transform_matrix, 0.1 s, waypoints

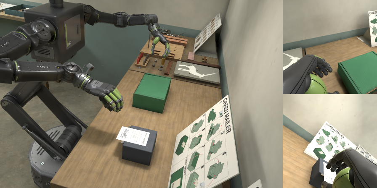R 446 -345 956, 51 -5 -86, 85 -11 51, 32, tips 15 23 124, 21 70 125, 4 70 126, -12 71 121, -28 73 109. L 528 189 992, -7 -57 -82, -99 11 1, 49, tips 15 -15 124, 21 -79 125, 4 -79 125, -12 -80 122, -27 -82 109. Base. Camera 666 -1060 1507, -14 83 -54, 97 23 10
right matrix: 0.120 0.852 0.509 0.446 0.993 -0.108 -0.052 -0.345 0.010 0.512 -0.859 0.956; gripper: 0.032; thumb: 0.015 0.023 0.124; index: 0.021 0.070 0.125; middle: 0.004 0.070 0.126; ring: -0.012 0.071 0.121; little: -0.028 0.073 0.109
left matrix: -0.087 -0.994 -0.068 0.528 -0.812 0.110 -0.573 0.189 0.577 0.005 -0.817 0.992; gripper: 0.049; thumb: 0.015 -0.015 0.124; index: 0.021 -0.079 0.125; middle: 0.004 -0.079 0.125; ring: -0.012 -0.080 0.122; little: -0.027 -0.082 0.109
base: 0.000 0.000 0.000

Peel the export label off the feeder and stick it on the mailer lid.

right matrix: 0.129 0.824 0.551 0.442 0.992 -0.114 -0.062 -0.366 0.011 0.555 -0.832 0.948; middle: 0.004 0.070 0.125
left matrix: -0.090 -0.993 -0.073 0.528 -0.813 0.115 -0.570 0.190 0.575 0.008 -0.818 0.993; gripper: 0.050
